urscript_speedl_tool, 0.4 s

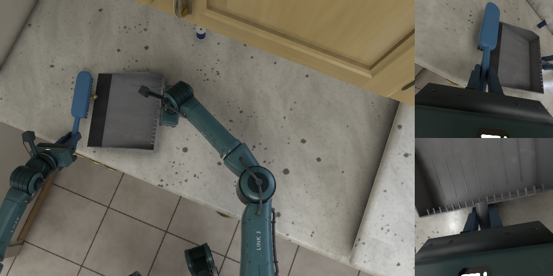R -123 1122 293, -28 96 2, 9 0 100, 22. L -389 1094 215, 29 68 67, 95 -30 -10, 18. Camera 1149, 1 98 19, 100 -1 0

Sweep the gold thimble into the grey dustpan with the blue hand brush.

speedl(in_tool([0.000, -0.001, 0.000, 0.00, 0.00, 0.00]), a=5) # right
rq_move(255) # right
speedl(in_tool([0.015, 0.019, -0.015, 0.00, 0.00, 0.00]), a=5) # left
rq_move(255) # left
